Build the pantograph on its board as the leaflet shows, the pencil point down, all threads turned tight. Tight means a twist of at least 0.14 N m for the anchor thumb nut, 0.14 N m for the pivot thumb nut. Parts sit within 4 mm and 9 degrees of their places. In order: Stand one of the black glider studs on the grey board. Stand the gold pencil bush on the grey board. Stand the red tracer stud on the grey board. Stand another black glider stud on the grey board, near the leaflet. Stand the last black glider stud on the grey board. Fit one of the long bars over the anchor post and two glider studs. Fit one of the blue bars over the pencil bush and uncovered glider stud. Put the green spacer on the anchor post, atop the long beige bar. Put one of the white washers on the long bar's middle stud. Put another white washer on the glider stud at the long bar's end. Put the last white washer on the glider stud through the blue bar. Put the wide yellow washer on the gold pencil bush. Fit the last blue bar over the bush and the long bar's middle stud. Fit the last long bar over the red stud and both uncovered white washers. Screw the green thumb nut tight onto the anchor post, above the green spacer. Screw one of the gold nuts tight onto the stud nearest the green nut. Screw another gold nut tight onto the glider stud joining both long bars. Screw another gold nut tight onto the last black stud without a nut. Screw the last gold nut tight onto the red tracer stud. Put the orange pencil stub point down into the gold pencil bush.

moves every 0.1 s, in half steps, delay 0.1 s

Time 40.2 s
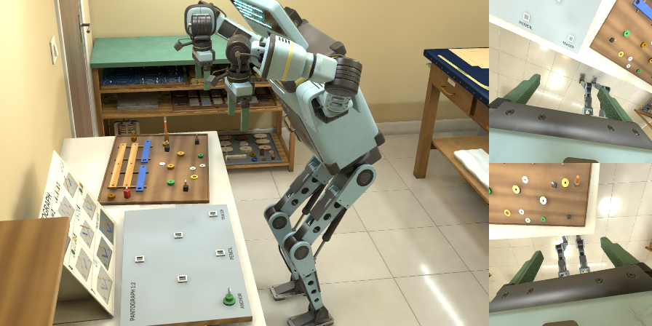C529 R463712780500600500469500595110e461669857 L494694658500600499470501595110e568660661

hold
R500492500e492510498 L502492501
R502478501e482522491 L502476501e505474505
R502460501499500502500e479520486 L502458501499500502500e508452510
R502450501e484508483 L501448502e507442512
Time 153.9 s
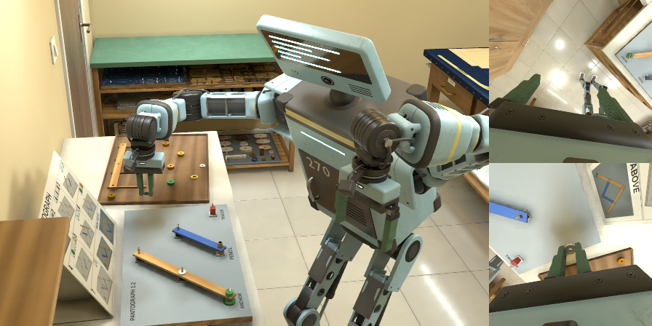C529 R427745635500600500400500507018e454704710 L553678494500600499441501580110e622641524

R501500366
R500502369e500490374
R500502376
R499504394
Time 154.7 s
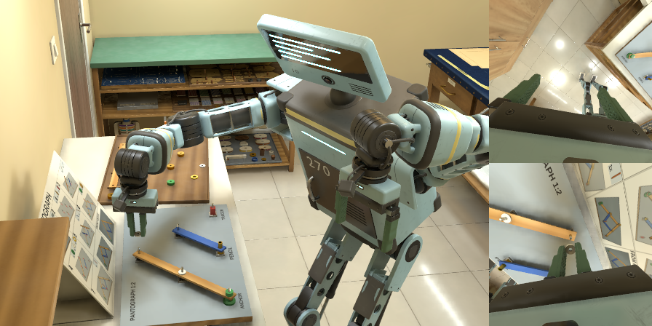C529 R427747590500600500400500507018e455703662 L553678494501600499441501580110e622641524

R498506499
hold
hold
R500516500
R500530500
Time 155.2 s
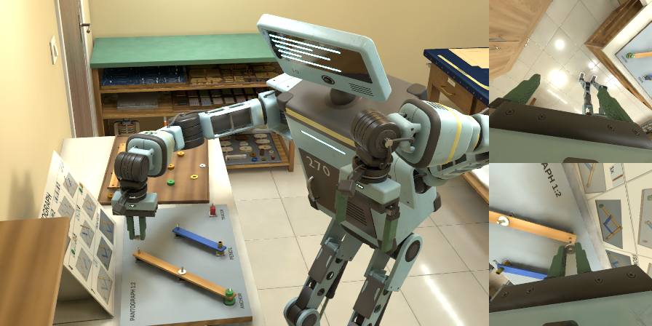C529 R427749589500600499400500507018e455704661 L553678494500600499441501580110e622641524

R500536500
R500528500
R500522500
R500516500
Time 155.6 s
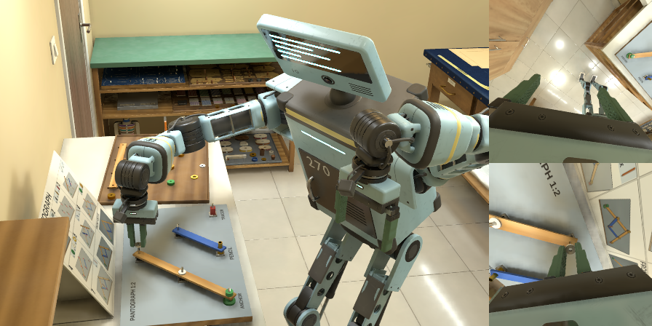C529 R427755589500600499400500507018e456707662 L553678494500600499441501580110e622641524

R500508500
hold
hold
R502502501501500513500
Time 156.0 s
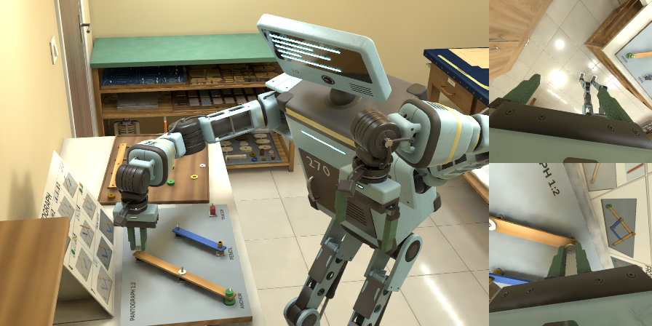C529 R427758589500600499400500507018e456708662 L553678494500600499441501580110e622641524

R504506499502500525500
R504508499502500525500
R502508499500500515500
R500510500501500498500
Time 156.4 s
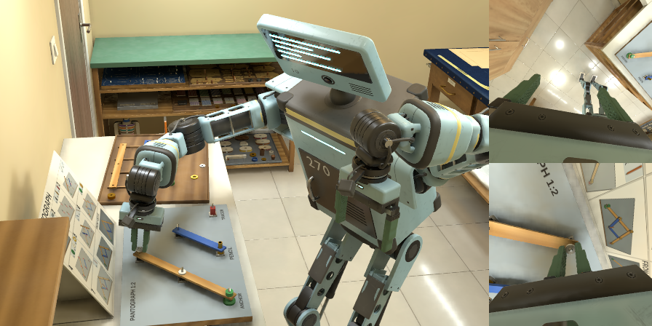C529 R428759589488599500401488507018e455709664 L553678494500600499441501580110e622641524

R498512501500500485500
R498512499497500479500
R498510499498500477500
R498506499500500485500
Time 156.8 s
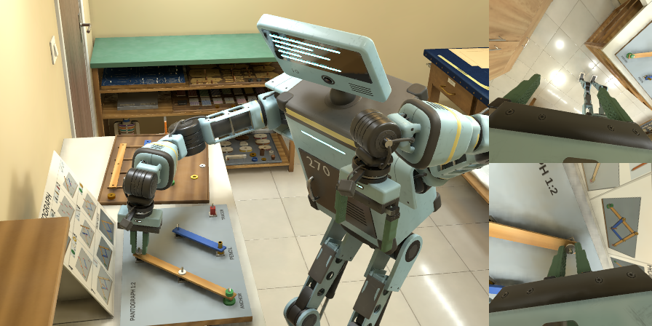C529 R427761589494600500400494507018e456710663 L553678494500600499441501580110e622641524

R500500500499500496500
R500500500
hold
hold
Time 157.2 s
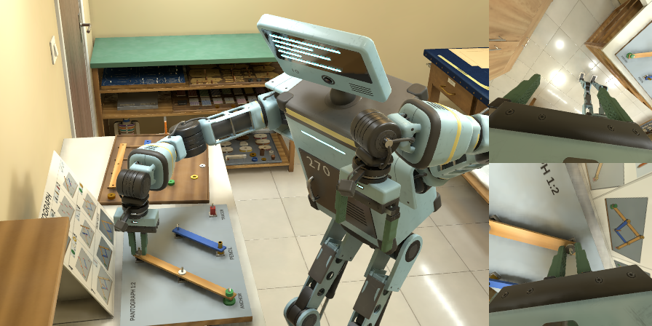C529 R427762589500600499400500507018e456710662 L553678494500600499441501580110e622641524

hold
R500500500500500500511
hold
hold
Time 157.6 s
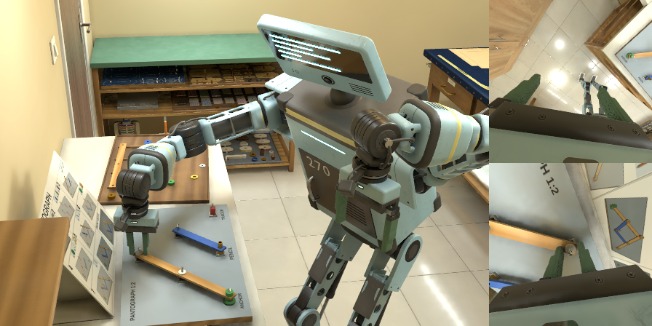C529 R427762589500600499400500507029e456710662 L553678494500600499441501580110e622641524

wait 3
R500476500
R502456509500500500497e490476514
R511456544498504499500e479482556
R521472586500508500500e476498599
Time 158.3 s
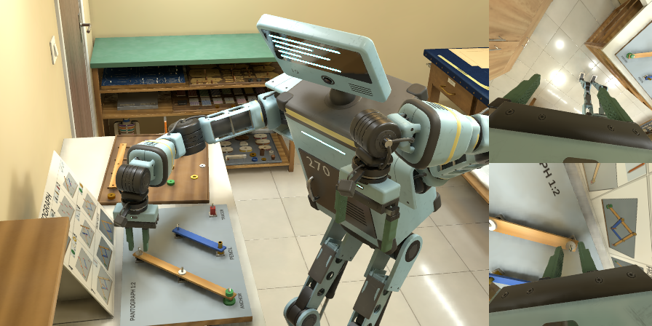C529 R427757590500600499400500507026e455708663 L553678494500600499441501580110e622641524

R528484613500514500500e481508625
R533496627501520498500e489510634
R534502629501526498500e501508635
R533500627501530498500e513500632
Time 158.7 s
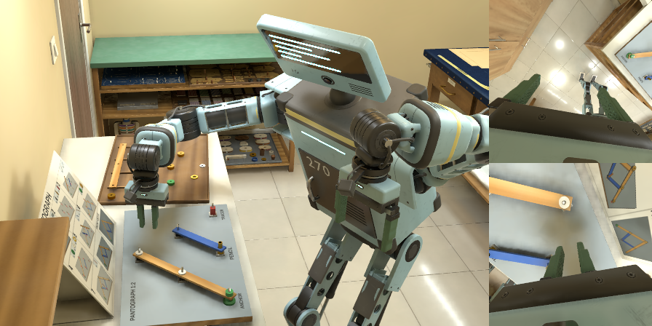C529 R433753612500600498401500517026e451708688 L553678494500600499441501580110e622641524

R534500629501534498500
R533502631501538498500
R534502629501542498500
R534502629501544498500
